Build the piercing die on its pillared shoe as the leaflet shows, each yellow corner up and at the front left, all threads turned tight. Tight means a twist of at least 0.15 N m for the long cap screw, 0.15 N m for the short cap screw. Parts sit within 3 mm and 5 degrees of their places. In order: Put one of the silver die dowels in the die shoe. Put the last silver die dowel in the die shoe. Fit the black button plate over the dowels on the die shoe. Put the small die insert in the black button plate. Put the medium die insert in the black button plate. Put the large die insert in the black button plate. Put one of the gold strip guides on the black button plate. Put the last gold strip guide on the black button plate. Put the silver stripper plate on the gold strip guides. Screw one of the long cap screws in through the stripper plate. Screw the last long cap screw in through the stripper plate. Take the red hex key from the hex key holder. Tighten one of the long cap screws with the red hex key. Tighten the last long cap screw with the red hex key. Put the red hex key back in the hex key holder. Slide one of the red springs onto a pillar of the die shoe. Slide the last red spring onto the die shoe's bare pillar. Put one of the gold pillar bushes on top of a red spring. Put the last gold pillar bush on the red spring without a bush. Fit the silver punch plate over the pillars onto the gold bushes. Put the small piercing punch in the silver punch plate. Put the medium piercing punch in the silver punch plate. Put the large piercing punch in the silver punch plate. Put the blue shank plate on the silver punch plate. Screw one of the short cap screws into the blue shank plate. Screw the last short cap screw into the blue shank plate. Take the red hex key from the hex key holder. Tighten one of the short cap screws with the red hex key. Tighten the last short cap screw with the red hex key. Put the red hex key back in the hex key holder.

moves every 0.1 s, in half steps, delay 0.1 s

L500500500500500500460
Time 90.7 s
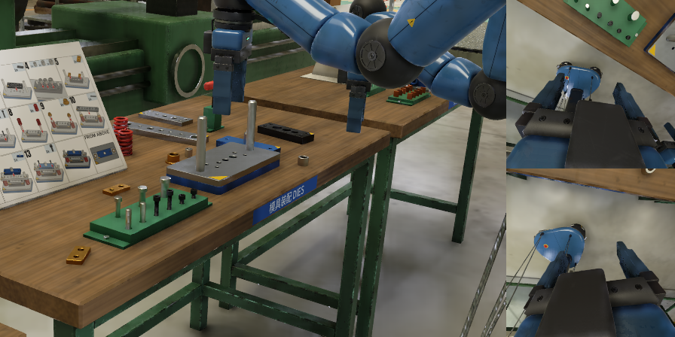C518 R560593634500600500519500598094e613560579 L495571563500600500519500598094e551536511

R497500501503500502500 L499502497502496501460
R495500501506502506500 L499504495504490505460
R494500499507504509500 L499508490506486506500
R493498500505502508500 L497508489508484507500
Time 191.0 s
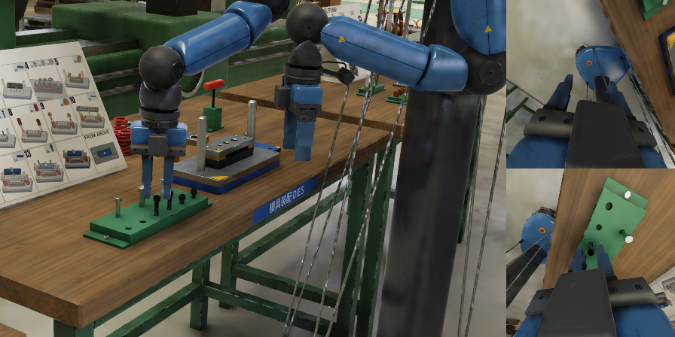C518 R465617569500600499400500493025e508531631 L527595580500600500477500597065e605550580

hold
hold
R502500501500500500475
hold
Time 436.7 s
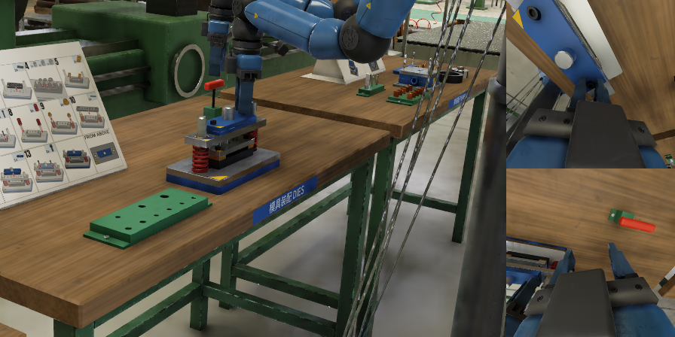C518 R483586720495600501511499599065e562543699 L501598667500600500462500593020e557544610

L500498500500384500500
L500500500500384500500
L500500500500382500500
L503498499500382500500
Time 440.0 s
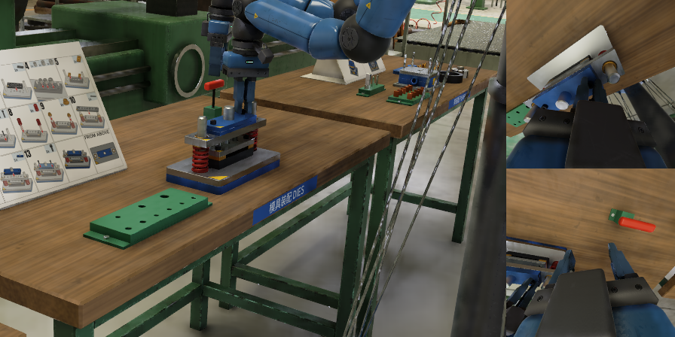C518 R483586720495600501511499599065e562543699 L501598667500600500598500520012e557544610

L500500500501618498500
L500500500501618498500
L500500500500618500500
L500500500500618500500
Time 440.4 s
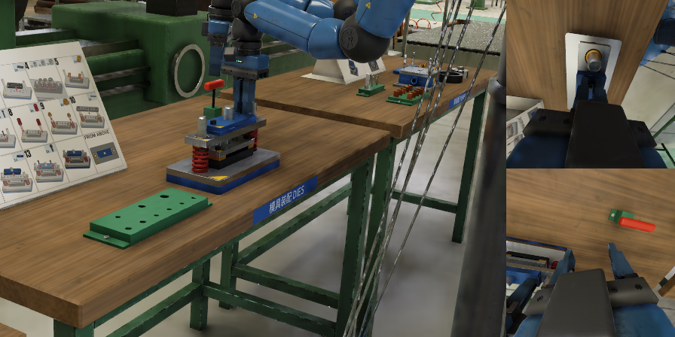C518 R483586720495600502511499599065e562543699 L501598667501600500577500436012e557544610

L500500500502618501500
L500500500502616501500
L500500500500616500500
L500500500500610500510
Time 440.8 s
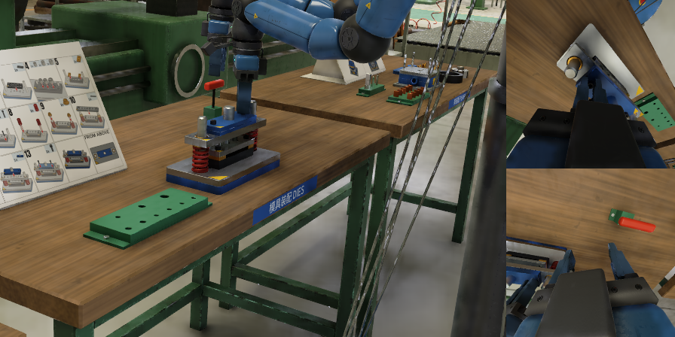C518 R483586720495600501511499599065e562543699 L501598667500600500499500400012e557544610

L500500500500568500507
L500500500500524500500
hold
L500500500500490500500
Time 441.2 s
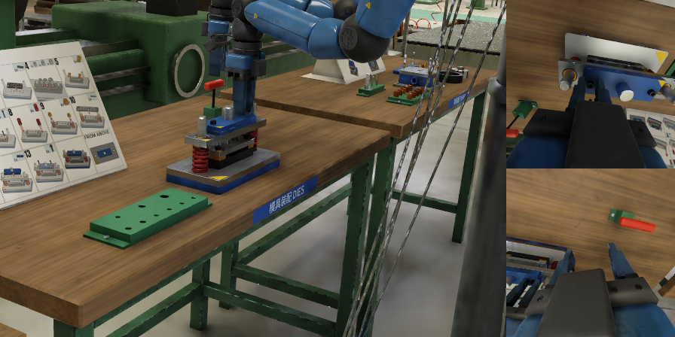C518 R483586720495600502511499599065e562543699 L501598667500600500449500414022e557544610

L501500498500448500500
L501498498500406500500
L500498500500388500500
L500500500500384500500
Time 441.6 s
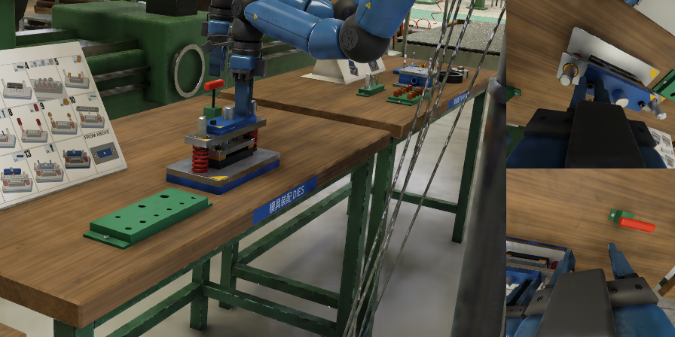C518 R483586720495600501511499599065e562543699 L501598667500600500483500401019e557544610

L500500500500382500500
L500500500500382500500
L500500500500382500500
L501500498500382500500
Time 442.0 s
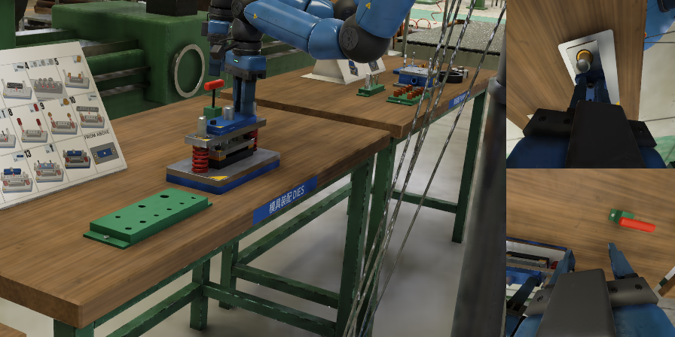C518 R483586720495600501511499599065e562543699 L501598667500600500557500418019e557544610

L501500498498382499500
L502500501498384499500
L502498501500384500500
L500498500500382500500
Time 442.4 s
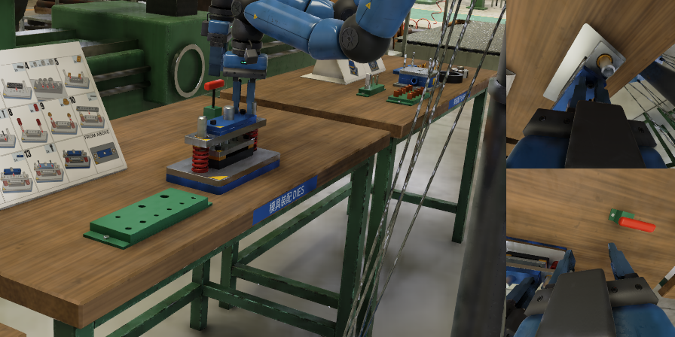C518 R483586720495600502511499599065e562543699 L501598667500600500600500505019e557544610

L500500500500382500500
L500500500500382500500
L500500500500382500500
L500498500500384500500
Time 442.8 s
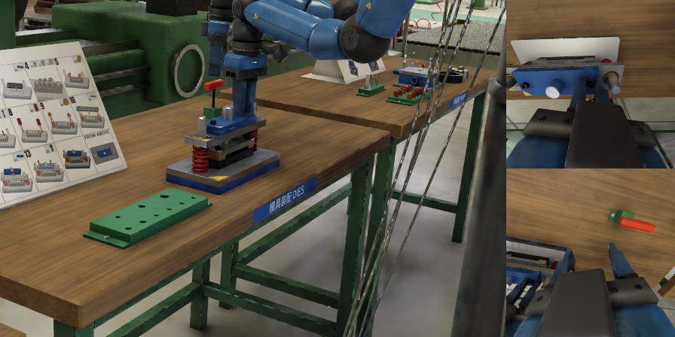C518 R483586720495600501511499599065e562543699 L501598667500600500558500581019e557544610

L500498500500384500500
L501500498500382500500
L501500498500382500500
L500500500500382500500
